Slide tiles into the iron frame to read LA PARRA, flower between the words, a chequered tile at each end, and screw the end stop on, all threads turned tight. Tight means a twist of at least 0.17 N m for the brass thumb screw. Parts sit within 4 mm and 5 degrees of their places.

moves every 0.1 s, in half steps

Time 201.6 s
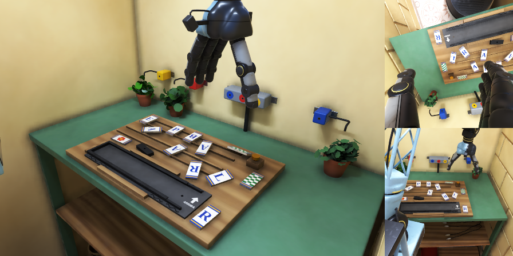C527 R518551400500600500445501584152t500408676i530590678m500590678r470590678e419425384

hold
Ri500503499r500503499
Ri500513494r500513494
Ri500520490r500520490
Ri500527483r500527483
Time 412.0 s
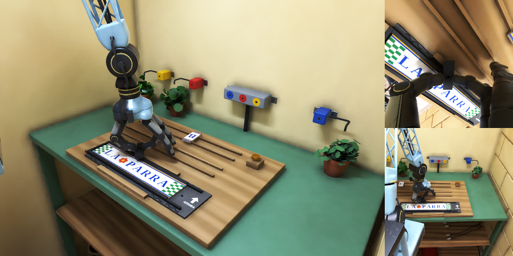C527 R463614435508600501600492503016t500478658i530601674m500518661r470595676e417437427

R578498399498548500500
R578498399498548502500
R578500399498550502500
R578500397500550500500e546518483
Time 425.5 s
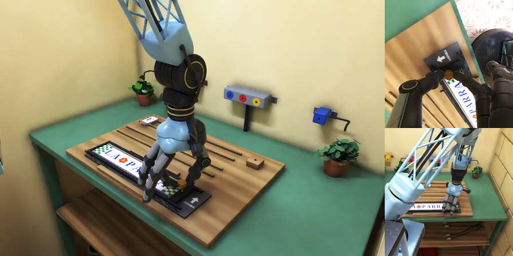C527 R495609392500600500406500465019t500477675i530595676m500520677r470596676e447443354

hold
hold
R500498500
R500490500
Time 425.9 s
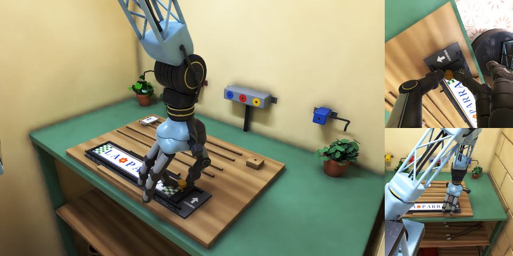C527 R495609392500600500406500465019t500477675i530595676m500520677r470596676e447443354

R500484500
R498478500
hold
R500494500
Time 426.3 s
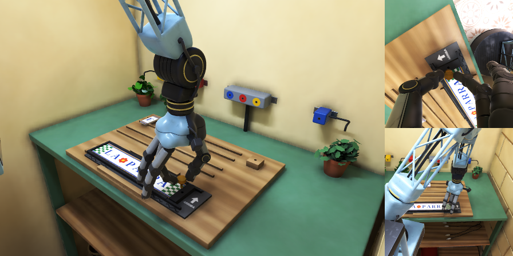C527 R494606392501600500406500465019t500477675i530595676m500520677r470596676e444441353

hold
hold
R500504500
R500510502
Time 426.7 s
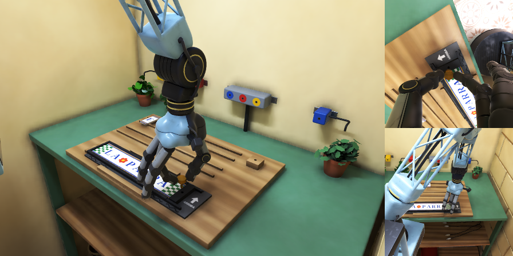C527 R495606392500600500406500465019t500477675i530595676m500520677r470596676e445441353

R500512502
R500512500
R500510498
R500508500
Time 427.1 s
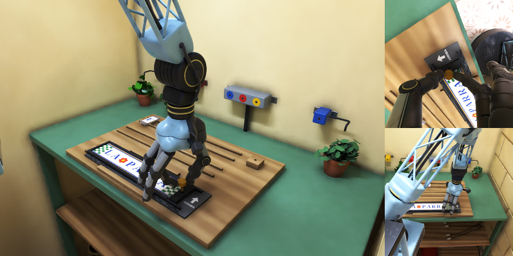C527 R495609393500600500406500465019t500477675i530595676m500520677r470596676e446443353

R498504500
R498504500
hold
R500506500
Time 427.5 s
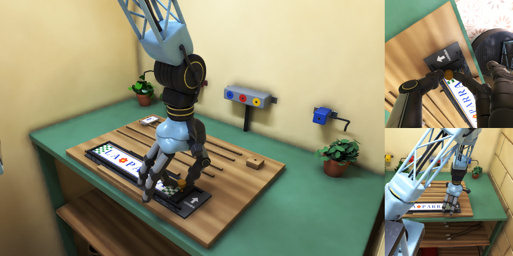C527 R495609393500600500406500465019t500477675i530595676m500520677r470596676e447443354

hold
hold
R500498500
R498490500
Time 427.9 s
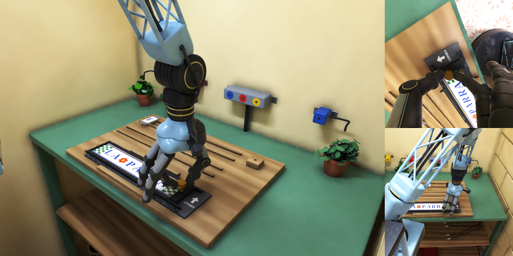C527 R495609392500600500406500465019t500477675i530595676m500520677r470596676e447443354

R498482502
R500478500
R500486500
R502494500
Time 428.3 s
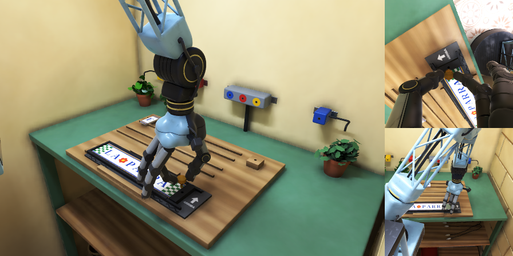C527 R495606392500600500406500465019t500477675i530595676m500520677r470596676e444441353

hold
hold
R500506498
R501510496
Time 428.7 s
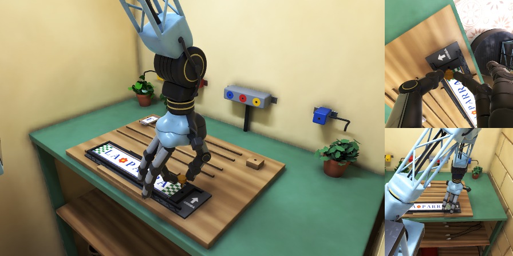C527 R495606392500600500406500465019t500477675i530595676m500520677r470596676e445441353

R501514496
R502512498
R500510500
R500506500
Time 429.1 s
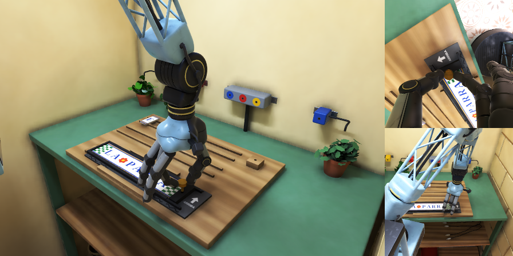C527 R495609392500600500406500465019t500477675i530595676m500520677r470596676e446443353

R498504498
R498504500
R500504500
R500504500
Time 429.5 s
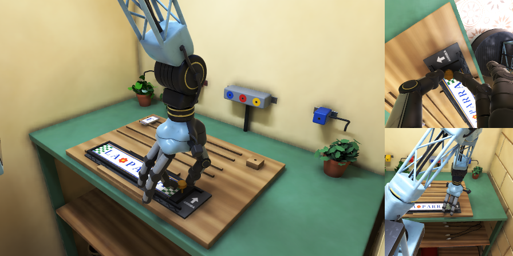C527 R495610392500600500406500465019t500477675i530595676m500520677r470596676e447443353

R500502500
hold
hold
R500502500
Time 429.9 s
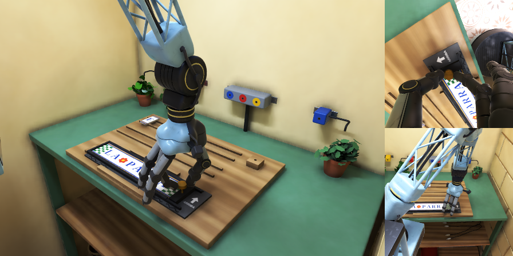C527 R495610392500600500406500465019t500477675i530595676m500520677r470596676e447443353

R500506500
R500510500
R500508500
R500506500
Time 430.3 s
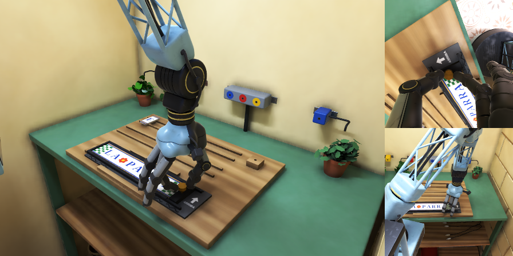C527 R495612392500600500406500465019t500477675i530595676m500520677r470596676e449444354

R498506500
hold
R500504500
hold
hold
